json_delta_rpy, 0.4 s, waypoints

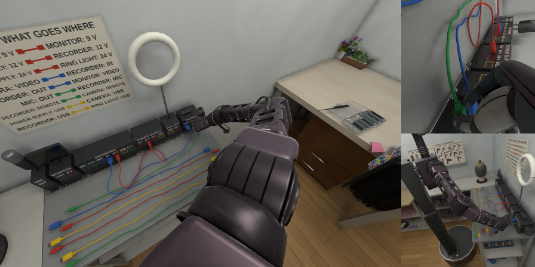R 379 -514 57, 57 -28 -77, 47 88 3, 2, tips 12 29 105, 14 49 106, 5 37 56, -9 35 49, -18 34 45. Base. Head -59 52. Camera 87 -68 697, 31 -53 -79, -86 -51 0

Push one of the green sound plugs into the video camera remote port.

{"arm": {"position": {"x": 10.3, "y": -4.8, "z": 1.2}, "rotation": {"roll": 1.2, "pitch": 0.1, "yaw": 1.0}, "grip": 0.00, "thumb": {"thumb_x": 0.4, "thumb_y": 7.7, "thumb_z": -2.5}, "index": {"index_x": 1.1, "index_y": -8.3, "index_z": -2.4}, "middle": {"middle_x": -0.1, "middle_y": 0.3, "middle_z": -0.5}, "ring": {"ring_x": -0.4, "ring_y": 0.2, "ring_z": -0.2}, "little": {"little_x": 0.4, "little_y": 0.0, "little_z": 0.3}}}
